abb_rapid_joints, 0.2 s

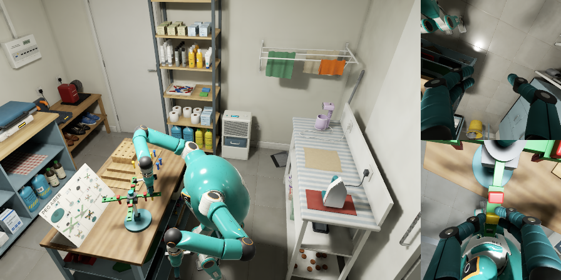R joints 135 49 -77 114 -62 90 3, 354 -20 1061, 2 -4 -100, 2 -100 4, 16, tips 0 -16 145, 12 14 146, -12 19 146. L joints 133 129 -93 123 -72 104 103, 295 465 1042, 1 1 -100, 16 99 1, 59, tips 0 39 145, 12 -37 146, -12 -37 146. Torso joints 424. Base. Camera 322 1119 2201, -23 -78 -58, -96 29 -2
T_ROB_R: MoveAbsJ [134.5,48.9,-77.0,113.7,-61.9,90.1,2.9], vmax, fine, tool0;
T_ROB_R: g_MoveTo 15.8;
T_ROB_R: Set_thumb [0.0,-16.3,145.0];
T_ROB_R: Set_index [11.5,14.5,146.0];
T_ROB_R: Set_middle [-11.5,18.6,146.3];
T_ROB_L: MoveAbsJ [133.2,129.2,-92.6,123.1,-71.6,104.3,103.3], vmax, fine, tool0;
T_ROB_L: g_MoveTo 59.2;
T_ROB_L: Set_thumb [0.0,38.9,145.4];
T_ROB_L: Set_index [11.5,-37.5,146.3];
T_ROB_L: Set_middle [-11.5,-37.5,146.3];
Set_torso [423.6];
Set_base [0.0,0.0,0.0];

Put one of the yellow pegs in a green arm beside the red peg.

T_ROB_R: MoveAbsJ [134.4,48.7,-77.2,114.0,-62.4,89.8,3.5], vmax, fine, tool0;
T_ROB_R: g_MoveTo 0.3;
T_ROB_R: Set_thumb [0.0,-10.3,142.9];
T_ROB_R: Set_index [11.5,14.4,146.2];
T_ROB_R: Set_middle [-11.5,8.5,143.2];
T_ROB_L: g_MoveTo 59.7;
T_ROB_L: Set_thumb [0.0,39.1,145.5];
T_ROB_L: Set_index [11.5,-37.8,146.3];
T_ROB_L: Set_middle [-11.5,-37.8,146.3];
Set_base [-0.1,0.0,0.0];
